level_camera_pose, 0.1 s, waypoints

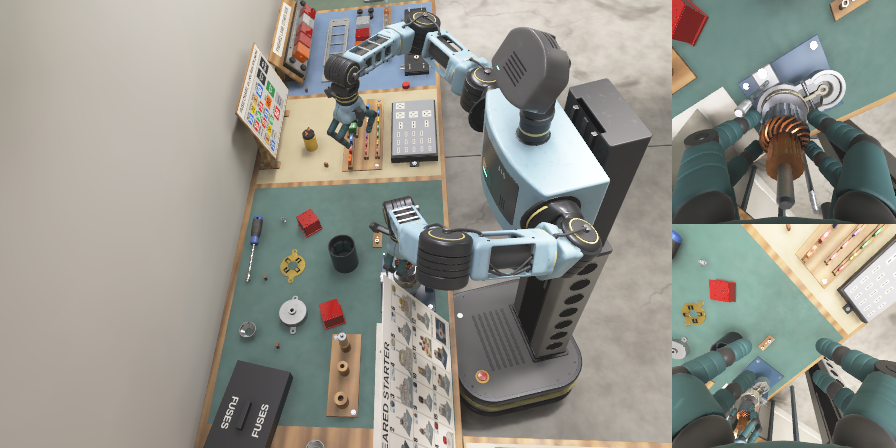R -115 1042 1061, 0 100 0, 76 0 65, 59, tips 19 -38 120, 19 38 121, -19 38 120, -19 -38 120. L -8 1194 734, 0 100 0, 56 0 83, 46, tips 20 31 130, 19 -31 131, -19 -30 131, -19 29 130. Base. Camera 2124, -13 80 59, 99 16 0
R471760515500600500576500565059t500500500i500500500m500500500r500500500 L498799433500600500556500583046t500500500i500500500m500500500r500500500 B500500500

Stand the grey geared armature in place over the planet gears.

R472760515500600499576500565058m500499500r500501500 L498799433500600501555499583050t499504500i500498501m500495500r500504500
